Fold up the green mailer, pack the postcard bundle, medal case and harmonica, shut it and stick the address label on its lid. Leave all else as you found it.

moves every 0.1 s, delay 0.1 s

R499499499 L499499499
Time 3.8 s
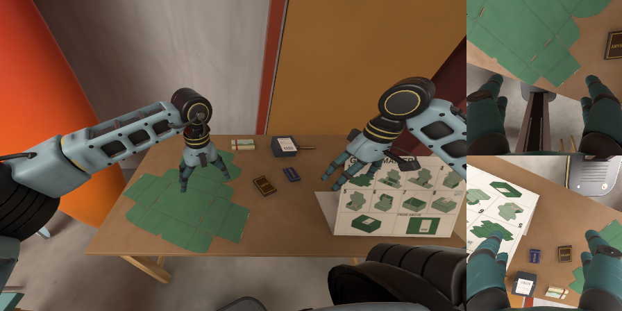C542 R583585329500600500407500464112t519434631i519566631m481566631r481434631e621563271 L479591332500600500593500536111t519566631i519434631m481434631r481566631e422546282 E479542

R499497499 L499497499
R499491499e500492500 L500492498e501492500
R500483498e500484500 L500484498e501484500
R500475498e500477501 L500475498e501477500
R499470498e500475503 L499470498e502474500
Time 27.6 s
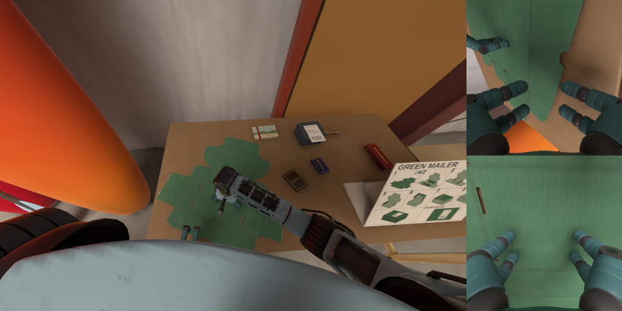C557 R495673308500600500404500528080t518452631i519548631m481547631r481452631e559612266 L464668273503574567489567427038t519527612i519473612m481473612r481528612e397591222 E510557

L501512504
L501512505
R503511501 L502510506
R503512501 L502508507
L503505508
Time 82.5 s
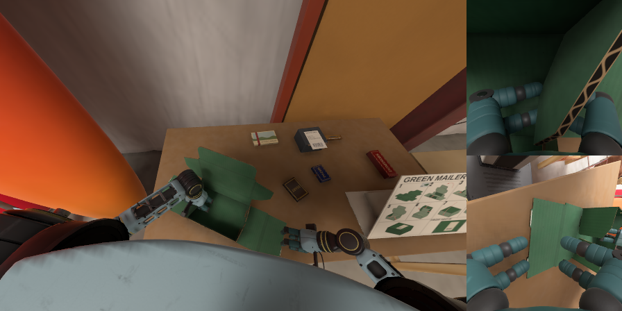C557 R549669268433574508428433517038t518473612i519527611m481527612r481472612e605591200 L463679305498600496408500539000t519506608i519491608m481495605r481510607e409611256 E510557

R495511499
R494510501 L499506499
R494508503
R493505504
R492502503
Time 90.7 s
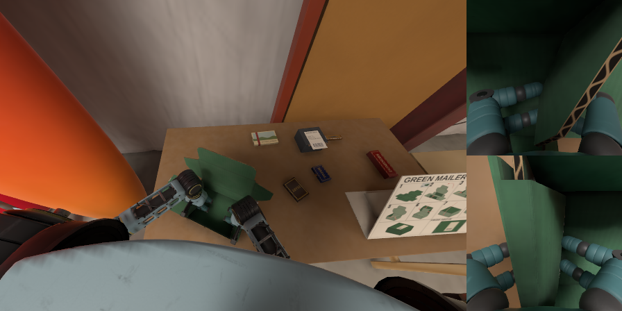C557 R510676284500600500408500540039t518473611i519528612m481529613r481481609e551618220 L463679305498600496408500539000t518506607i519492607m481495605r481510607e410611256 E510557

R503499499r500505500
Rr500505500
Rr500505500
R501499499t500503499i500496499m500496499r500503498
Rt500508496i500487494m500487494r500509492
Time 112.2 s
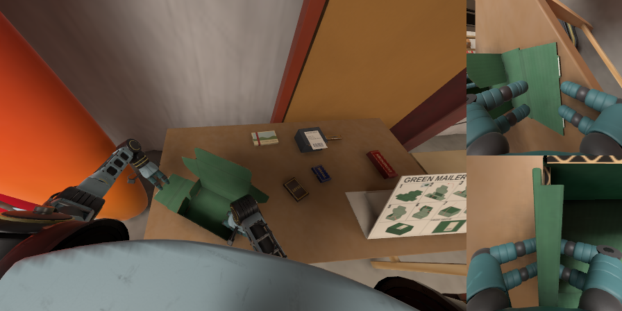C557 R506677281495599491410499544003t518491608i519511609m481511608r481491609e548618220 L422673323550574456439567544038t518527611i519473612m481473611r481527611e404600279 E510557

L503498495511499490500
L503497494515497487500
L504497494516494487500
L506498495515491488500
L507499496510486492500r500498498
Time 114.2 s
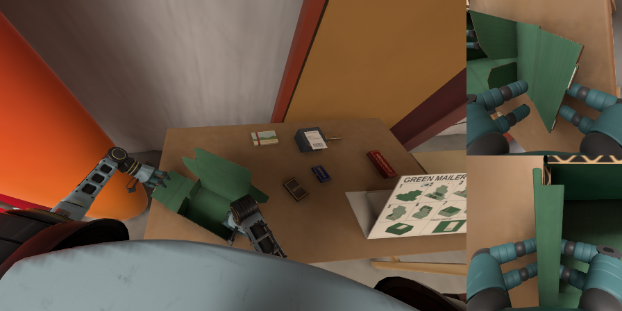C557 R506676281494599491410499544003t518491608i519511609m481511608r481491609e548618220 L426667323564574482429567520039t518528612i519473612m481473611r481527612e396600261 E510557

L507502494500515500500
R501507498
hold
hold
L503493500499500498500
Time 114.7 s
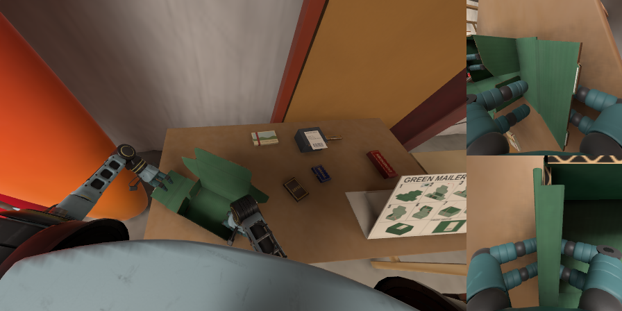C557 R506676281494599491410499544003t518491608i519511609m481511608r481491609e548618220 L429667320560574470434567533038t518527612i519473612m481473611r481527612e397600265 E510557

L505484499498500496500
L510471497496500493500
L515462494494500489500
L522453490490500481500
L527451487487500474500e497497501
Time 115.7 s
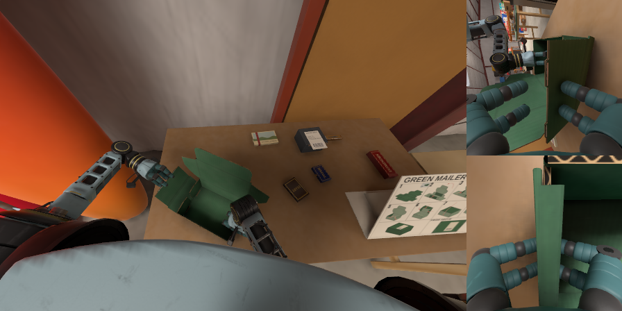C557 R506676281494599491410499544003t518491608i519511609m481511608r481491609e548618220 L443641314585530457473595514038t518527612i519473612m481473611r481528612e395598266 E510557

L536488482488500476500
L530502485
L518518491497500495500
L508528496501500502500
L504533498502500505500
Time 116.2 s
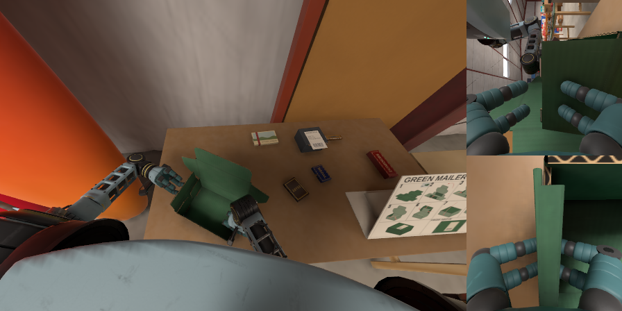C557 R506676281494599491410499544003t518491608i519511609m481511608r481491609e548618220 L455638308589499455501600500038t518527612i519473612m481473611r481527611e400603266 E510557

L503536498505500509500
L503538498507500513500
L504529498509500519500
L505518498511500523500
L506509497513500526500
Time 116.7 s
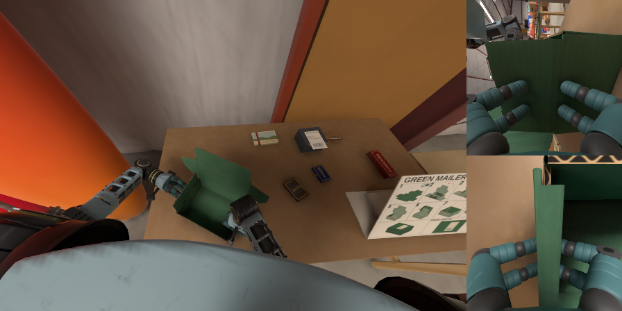C557 R506676281495599491410499544003t518491608i519511609m481511608r481491609e548618220 L456653307588514455488599507038t518527612i519473612m481473611r481527611e403605267 E510557

L506507497514500527500m500499501e472477485
L507507496516500533500e471472488
L508508496519500538500
L508509496521500542500
L507509496522500543500
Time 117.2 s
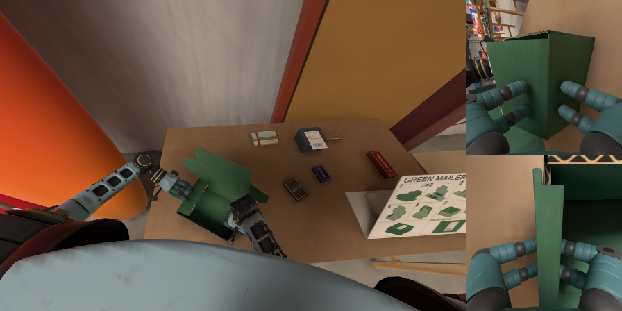C557 R506677281494599491410499544003t518491608i519511609m481511608r481491609e548618220 L458659306571560463446580527038t518527612i519473612m481473611r481527612e392595261 E510557

L506509498521500541500
L504509500520500538500m500499501
L502511501520500537500
L501514501518500534500
L501522502513499525500
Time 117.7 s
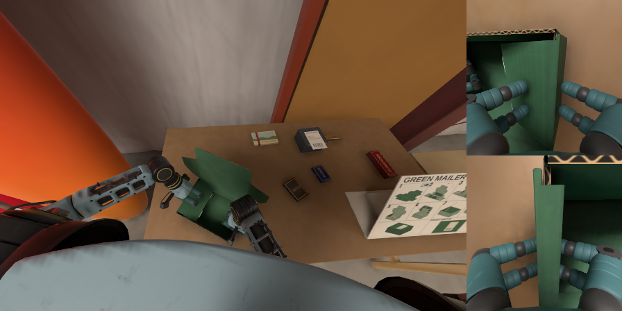C557 R506677281495599491410499544003t518491608i519511609m481511608r481491609e548618220 L458664305522597488414525544038t518527612i519473611m481472612r481527612e390592264 E510557

L500529502
L499525501503500505500i500499501
Lm500501500
hold
L500502500m500501499
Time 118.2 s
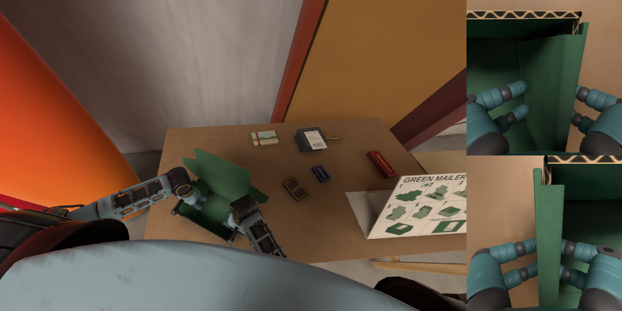C557 R506677281495599491410499544003t518491608i519511609m481511608r481491609e548618220 L458673306500600500411500545038t518527612i519473612m481472612r481527612e396600265 E510557

hold
L500502500t500497498m500499500r500497498
L499505501
L498508501t500497498m500499501r500497498
L497509502t500497499r500497499
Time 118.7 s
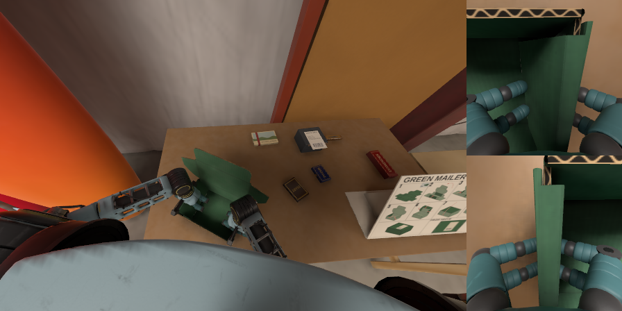C557 R506677281494599491410499544003t518491608i519511609m481511608r481491609e548618220 L458674306500600500411500545036t518525610i519472612m481472612r481525610e396600265 E510557

L497507502t500496499r500497499
L497505502t500495500r500496499
L496502502t500495500r500495500
L496501502t500495500r500495500
L496500502t500495500r500495500
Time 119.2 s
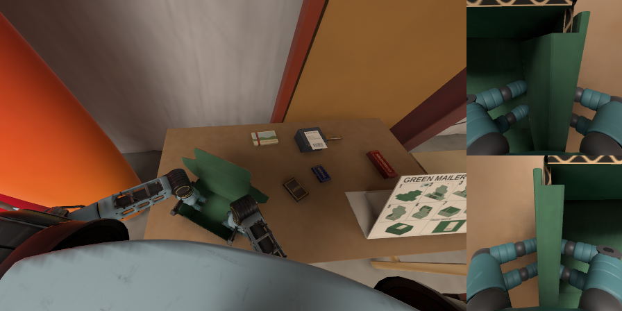C557 R506677281494599491410499544003t518491608i519511609m481511608r481491609e548618220 L456676307500600500411500545030t518519609i519472612m481472612r481520609e396600265 E510557

L497500502t500495500r500495500
Lt500495500r500495500
L498499502t500500499r500495500
Lt500501500r500495500
Lt500496497i500509497m500509497r500494496
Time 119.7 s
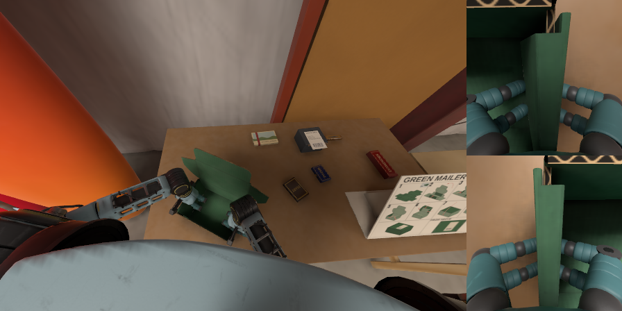C557 R506677281494599491410499544003t518491608i519511609m481511608r481491609e548618220 L455676307500600500411500545027t518514609i519471613m481471613r481514610e396599265 E510557

Lt500491494i500517492m500517492r500489491
Lt500488491i500523487m500523487r500485486
L499499500499500501500t500490493m500521488
L499500496493500503500t500493496i500515492m500515492r500488490
L500501492488500506500t500491497i500508493m500507493r500486491e512511506
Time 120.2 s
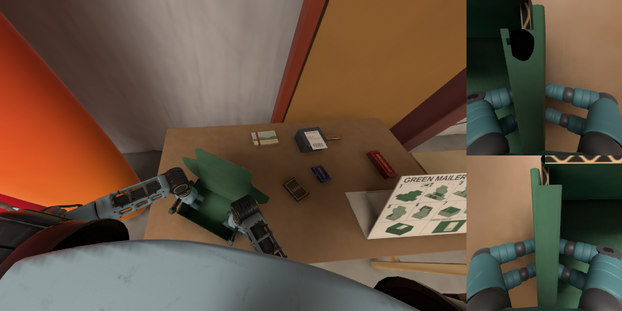C557 R506677281494599491410499544003t518491608i519511609m481511608r481491609e548618220 L454676308500600499411500545004t518506604i519486606m481486606r481507605e396599265 E510557

L500502493489500505500t500490497i500506495m500505495r500486492
R501507499 L501504495t500490495
R501507499497500500500 L502505497497501503500i500508493m500506496
L502505497i500509492
L502506497
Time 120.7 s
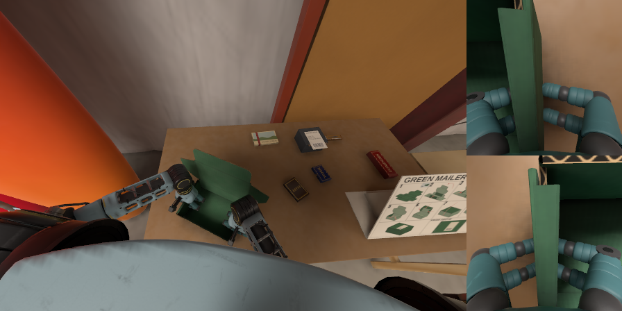C557 R507676281494599491410499544003t518491608i519510609m481511608r481491609e549618220 L453676306495599491411500545003t519503606i519483608m481484606r481504605e399601266 E510557

Li500510492r500489493
hold
Li500511490m500509493r500489492
hold
Rt500506495i500491493m500490493r500509492 Lt500495496i500508493m500507495r500492494
Rt500502499i500497498m500497498r500503498 L503506496t500498499i500503498m500502499r500497498
Rt500499500i500501500m500501500r500499500 L504507496498500503500t500501500i500499500m500499500r500501500
Rt500497500i500503500m500503500r500497500 L504508496t500503500i500497500m500497500r500503500
Rt500495500i500505500m500505500r500495500 L503509497499501504500t500505500i500495501m500495501r500505501
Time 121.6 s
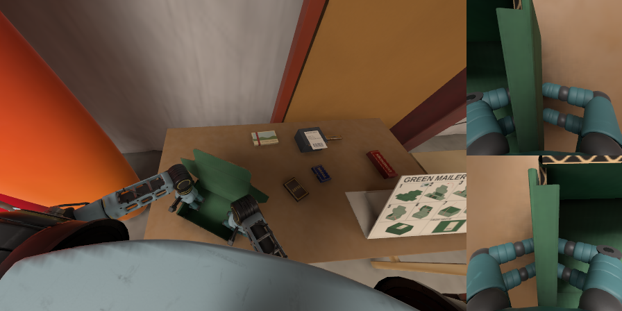C557 R507676281494599491410499544005t519490609i519511609m481512609r481490609e548618220 L453677307495599491410499545005t519504607i519482608m481483606r481505605e399601267 E510557

Rt500488499i500513499m500513499r500486499 L502510497499501506500t500518502i500484509m500483512r500520504
Rt500488500i500511500m500511500 L501510498500501507500t500520503m500484511r500524505
Rt500492500i500507500m500507500r500492500 L501511498500501508500t500517503i500494504m500491507r500517504
Rm500502500 L501511498500502509500t500508502i500502497m500497501r500507502
L500512498500502509500i500506495
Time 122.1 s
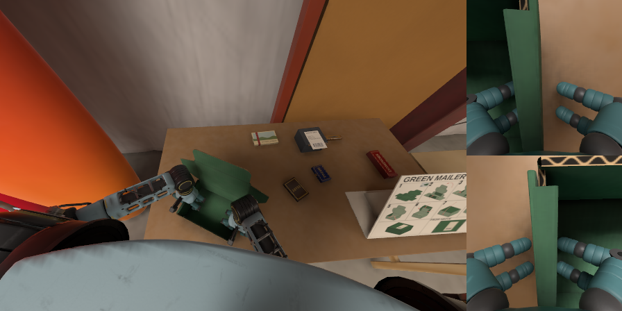C557 R507676281494599491410499544030t518477609i519523609m481523609r481477609e548618221 L453677307492599493410496544039t519524609i519468616m481473612r481525609e399602267 E510557

L500512498i500504496
Rt500501500 Lm500497502
L500512498499501507500
hold
hold
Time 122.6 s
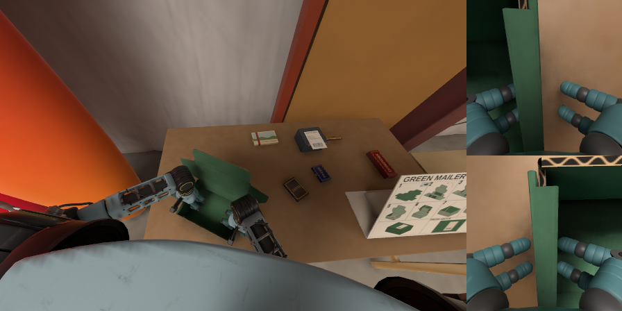C557 R506676281494599490410499544030t518477609i519523609m481524609r481477609e548618221 L453677308489599495411493545036t519526611i519474611m481472612r481526610e399602268 E510557

L501512497m500496503
hold
Lm500495503
hold
Lt500501501i500499501m500491506r500502501
L500512498499501508500m500490507
L499512498500501510500m500489507r500501501
L498512499501501511500m500488508r500501501
L498512499501501511500m500487509
L497513499500501510500m500486509
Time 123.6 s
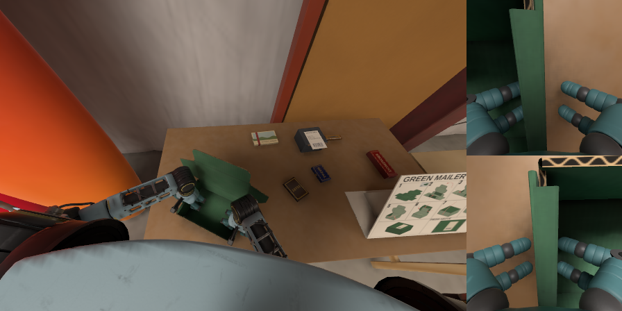C557 R506676281494599490410499544030t518477609i519523609m481524609r481477609e548618221 L452676308486599497412489545038t519527612i519473611m481472612r481527611e400602268 E510557

Lm500485509
Lm500484509
Lm500483510
Lm500482510
hold
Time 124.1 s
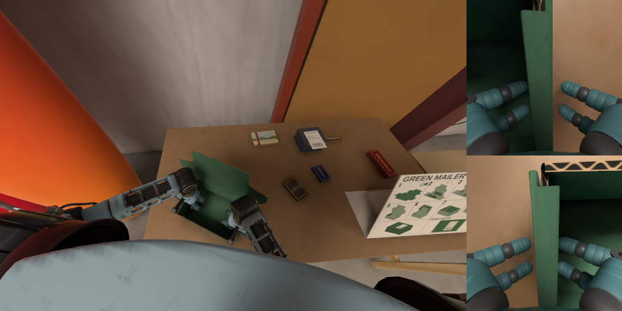C557 R506676281494599490410499544030t518477609i519523609m481524609r481477609e548618221 L452676308483598498412485546038t519527612i519473611m481472612r481527612e400603268 E510557

L497514499
hold
R499504500 L497512498498500505500
R497484500500500497500 L500498495496499498500
R496461501503501495500 L504482492494498491500
R503442501508501496500 L506464495497499488500m500481508
R516438498511501500500 L506450502502499488500m500494501
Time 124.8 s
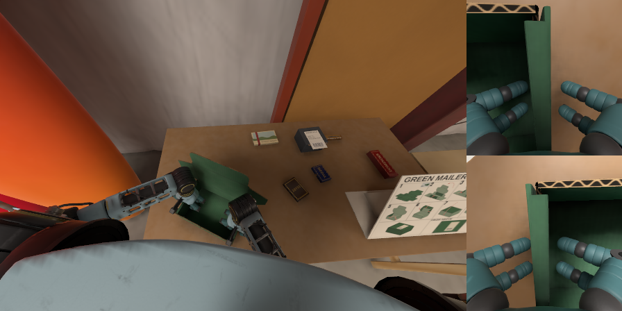C557 R506671280497600491410501544030t518477609i519523609m481524609r481477609e547618219 L452674305487599495411491545038t519527612i519473611m481464619r481527612e398601266 E510557

R536447489510501504500 L497448510504500490500m500512493
R549458483507501507500 L485453516502500490500m500515490
R540474485504500506500 L471462522499500491500m500512492
L463468525497500491500
R507497497 L471479519497500494500m500502498
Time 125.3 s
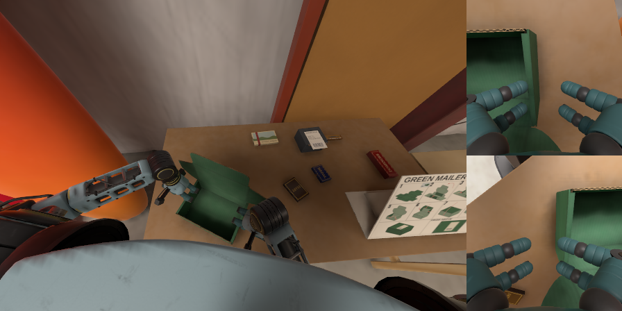C557 R518650277491599505411490545030t518477609i519523609m481524609r481477609e557616209 L449654311504600498411504545038t519527612i519473611m481470614r481527612e387587267 E510557

hold
L496497503
L500499499500500500500e500501498
hold
hold
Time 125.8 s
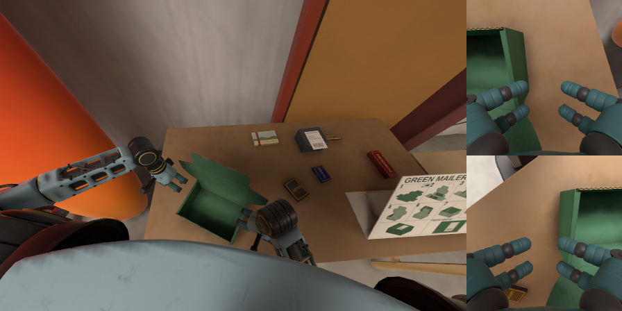C557 R520649276491599505411490544030t518477609i519523609m481524609r481477609e559616208 L442649315509599495411511544038t519527612i519473611m481472612r481527612e382578267 E510557

hold
hold
hold
R502501499 L502500499
R503501499
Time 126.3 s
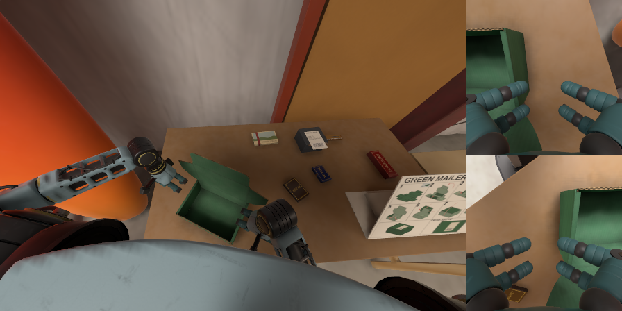C557 R520649276491599505411490544030t518477609i519523609m481524609r481477609e559616208 L442649315509599495411511544038t519527612i519473611m481472612r481527612e382578267 E510557

hold
hold
R501501499
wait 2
L513505490501499503500t500497498i500503498m500503498r500497498
L525509482502499505500
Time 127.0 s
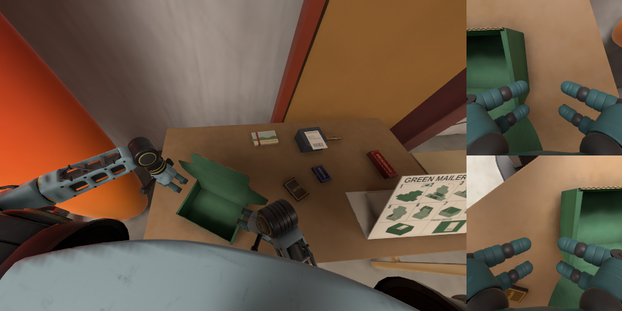C557 R521649276491599505411490544030t518477609i519523609m481524609r481477609e559616208 L442649315509599495411510544038t519527612i519473611m481472612r481527612e383578267 E510557

L533513477503498506500t500497498m500503498r500497498
L533515478503498506500t500497499i500503499m500503499r500497499
L526519482501499506500t500499499i500502499m500502499r500498499
L518522486499499505500t500496497i500507496m500507496r500493496
L509526490497500504500t500499500i500501500m500501500r500499500
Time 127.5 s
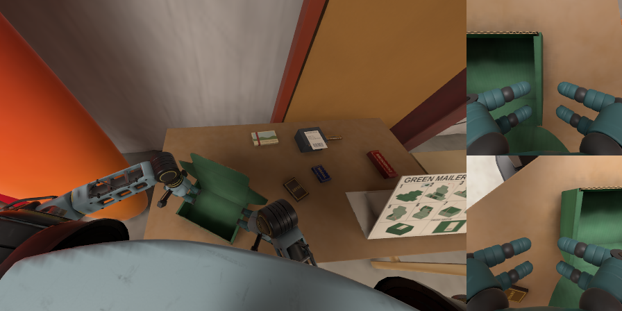C557 R521649276491599505411490544030t518477609i519523609m481524609r481477609e559616208 L454656307500600498410501543030t519523609i519477609m481477610r481523609e389591266 E510557

L503529494496500503500
L500530495496500502500m500498501r500502501
L500530496495500502500
L500530496495500502500
L499529496496500503500
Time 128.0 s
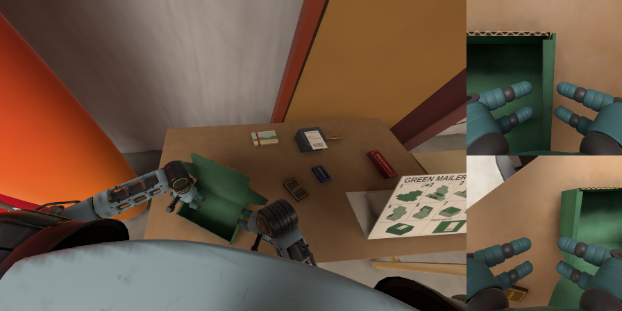C557 R521649276491599505411490544030t518477609i519523609m481524609r481477609e559616208 L455668304496600491409500542028t519522609i519478609m481478609r481522609e395598266 E510557

L499524498498500503500
L499517499501500504500
L498511500503501506500
L498508500503501507500
L497509500503501507500
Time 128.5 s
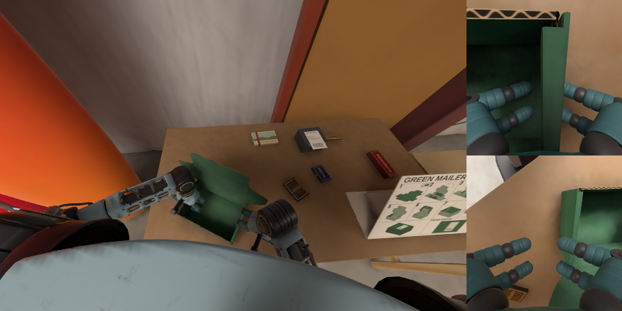C557 R521649276491599505411490544030t518477609i519523609m481524609r481477609e559616208 L454676304490599491410495543028t519522609i519478609m481477609r481522609e399602267 E510557

L497510500502501506500
L497510500501501506500
L498510499
L498511499499500504500
hold
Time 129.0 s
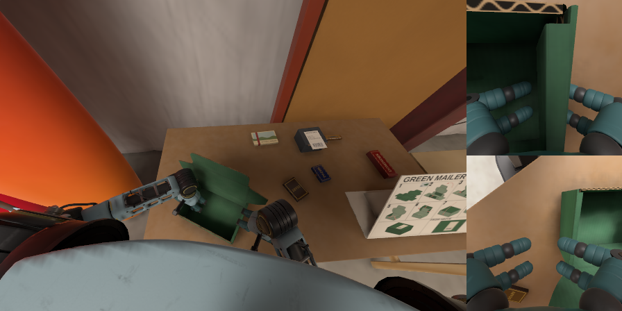C557 R521649276491599505411489544030t518477609i519523609m481524609r481477609e559616209 L453677306485599496411488543028t519522609i519478609m481477609r481522609e400603268 E510557

L498509499
Lm500497504
Lm500496505
Li500499500
Lm500495506
Lm500494507
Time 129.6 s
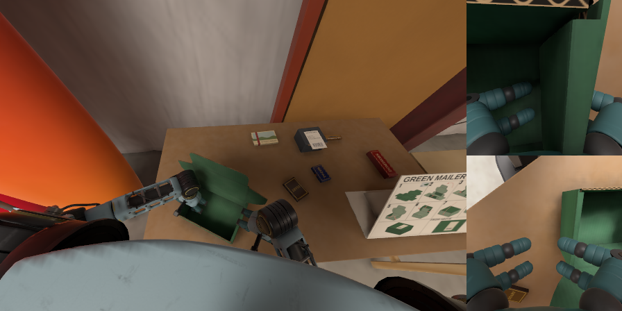C557 R520649276491599505411489544030t518477609i519523609m481524609r481477609e558616209 L454678305483598496411486544028t519522609i519478609m481480605r481522609e401604268 E510557

hold
Lm500493508
L497502499498500500500m500492508
L498499499497499499500m500491509
L499494498496499497500
L501487498496499494500m500490508
L503470500500499491500
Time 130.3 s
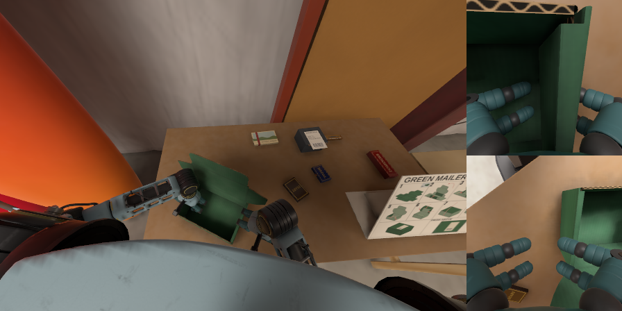C557 R521649276491599505411490544030t518477609i519523609m481524609r481477609e559616208 L454676304485599494411489543028t519522609i519477609m481477611r481522609e401603267 E510557

L502452504504499489500m500497501e477478495
L495443509505499488500m500504496
L484446514504500488500m500506494
L469454520500500489500
L461463524497500490500
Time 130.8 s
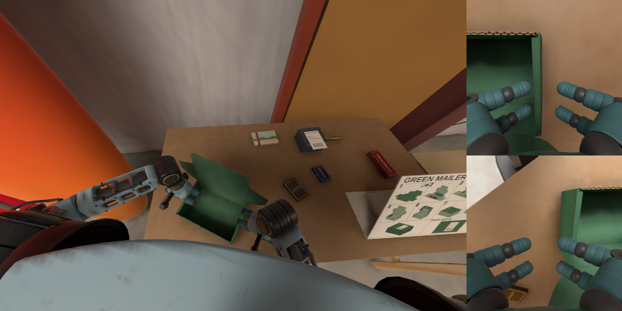C557 R521649276491599505411490544030t518477609i519523609m481524609r481477609e559616208 L451657308502600498409502542028t519522609i519477609m481476611r481522609e390593266 E510557

L469475519497500493500
hold
L496495503
hold
hold
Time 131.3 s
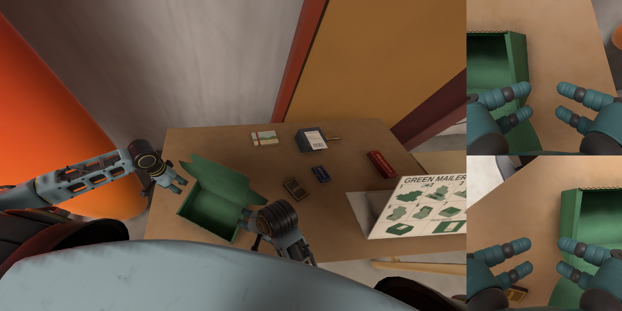C557 R521649276491599505411490544030t518477609i519523609m481524609r481477609e559616208 L442649314510599495410511542028t519522609i519477609m481477609r481523609e382577266 E510557

R487504505499499497500
R475510511498499495500
R467514514496498494500
R469517513496498495500e472504525
R476520509496498497500
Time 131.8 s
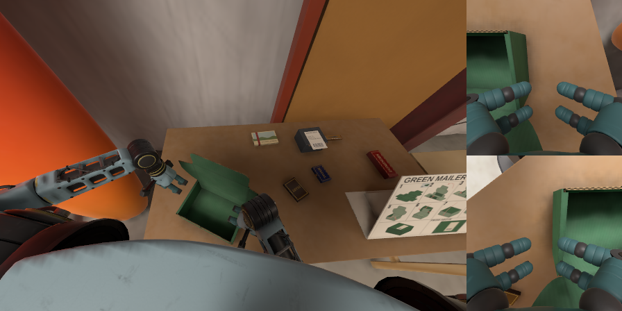C557 R513653280497600501410496543030t518477609i519523609m481524609r481477609e554617214 L442649314509599495410510542028t519522609i519477609m481477609r481523609e382577266 E510557

R485523504496499499500
R492526500496500501500
R497528498496500502500
R499529497496500503500
R500529496496500503500
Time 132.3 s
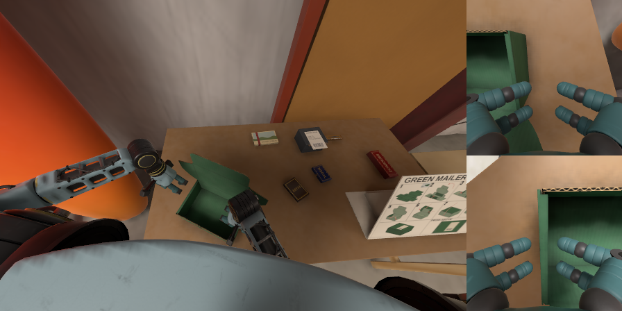C557 R507664281498600494409501542030t518477609i519523609m481524609r481477609e548618219 L442649314509599495410510542028t519522609i519477609m481477609r481523609e382577267 E510557

R500529496495500503500
R500529496495500502500
R500523497496500500500
R502517498498499498500
R503511498498499495500
